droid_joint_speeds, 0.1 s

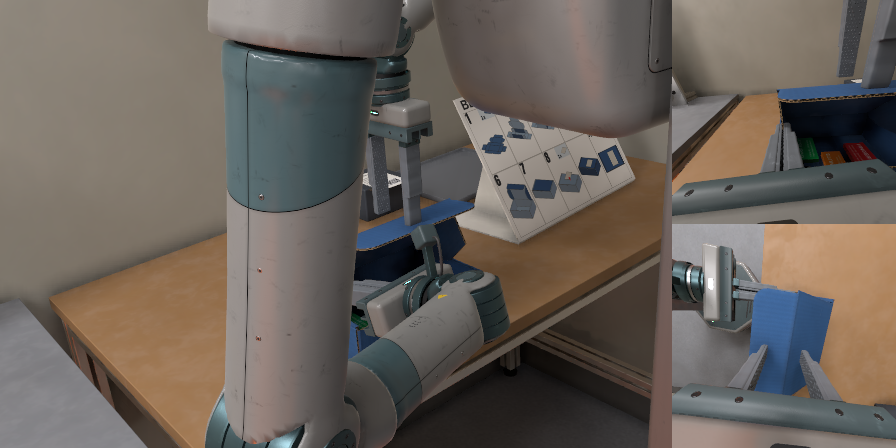R joints 87 24 -119 111 76 -63 -1, 494 -87 991, -1 0 -100, 100 5 -1, 60. L joints 4 13 -69 97 -67 -74 93, 485 20 901, 96 9 -26, 11 -99 6, 2. Torso joints 928. Base. Camera -343 500 1402, 80 -46 -38, -53 -84 -10

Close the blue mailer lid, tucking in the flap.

[-0.04, 0.03, -0.12, 0.13, -0.52, 0.13, 0.33, 0.53, 0.00, 0.00, 0.00, -0.02, -0.01, 0.00, 0.02, 1.00, 0.006, 0.000, 0.000, 0.00]
